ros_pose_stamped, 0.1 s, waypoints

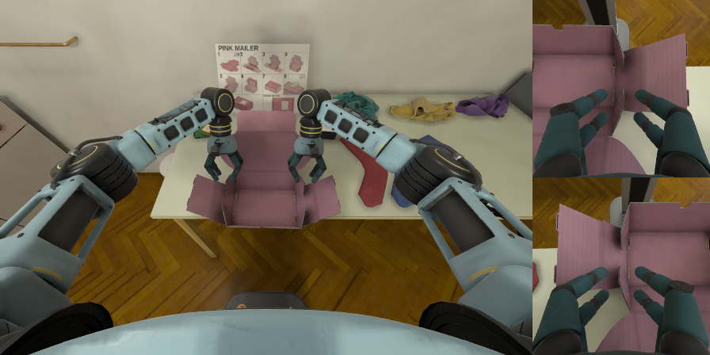R 483 -124 897, -42 1 -91, 2 100 0, 35, tips 18 -26 131, 19 26 131, -19 26 131, -19 -26 131. L 488 130 897, -41 1 -91, 3 100 0, 35, tips 18 26 131, 19 -25 131, -19 -26 131, -19 26 131. Base. Head 0 54. Camera 128 0 1389, 58 0 -82, 0 -100 0
right_pose: {position: {x: 0.4827, y: -0.1245, z: 0.8967}, orientation: {x: -0.009, y: -0.977, z: -0.003, w: 0.213}}
right_gripper: {position: 0.0351}
right_thumb: {thumb_x: 0.0182, thumb_y: -0.0257, thumb_z: 0.1309}
right_index: {index_x: 0.0186, index_y: 0.0256, index_z: 0.1307}
right_middle: {middle_x: -0.0186, middle_y: 0.0258, middle_z: 0.1309}
right_ring: {ring_x: -0.0186, ring_y: -0.0256, ring_z: 0.1309}
left_pose: {position: {x: 0.4883, y: 0.1298, z: 0.8974}, orientation: {x: -0.013, y: -0.977, z: -0.003, w: 0.212}}
left_gripper: {position: 0.0351}
left_thumb: {thumb_x: 0.0184, thumb_y: 0.0258, thumb_z: 0.1309}
left_index: {index_x: 0.0186, index_y: -0.0255, index_z: 0.1313}
left_middle: {middle_x: -0.0186, middle_y: -0.0258, middle_z: 0.1309}
left_ring: {ring_x: -0.0186, ring_y: 0.0260, ring_z: 0.1312}
base: {forward: 0.0000, left: 0.0000, turn_left: 0.000}
head: {pan: -0.002, tilt: 0.950}

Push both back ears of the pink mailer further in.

right_pose: {position: {x: 0.4837, y: -0.1229, z: 0.8738}, orientation: {x: -0.009, y: -0.977, z: -0.002, w: 0.213}}
right_gripper: {position: 0.0347}
right_thumb: {thumb_x: 0.0182, thumb_y: -0.0252, thumb_z: 0.1310}
right_index: {index_x: 0.0186, index_y: 0.0257, index_z: 0.1306}
right_middle: {middle_x: -0.0186, middle_y: 0.0247, middle_z: 0.1309}
right_ring: {ring_x: -0.0186, ring_y: -0.0265, ring_z: 0.1307}
left_pose: {position: {x: 0.4898, y: 0.1292, z: 0.8745}, orientation: {x: -0.013, y: -0.977, z: -0.004, w: 0.212}}
left_gripper: {position: 0.0358}
left_thumb: {thumb_x: 0.0184, thumb_y: 0.0262, thumb_z: 0.1310}
left_index: {index_x: 0.0186, index_y: -0.0265, index_z: 0.1310}
left_middle: {middle_x: -0.0186, middle_y: -0.0261, middle_z: 0.1310}
left_ring: {ring_x: -0.0186, ring_y: 0.0263, ring_z: 0.1313}
base: {forward: 0.0003, left: 0.0003, turn_left: 0.000}
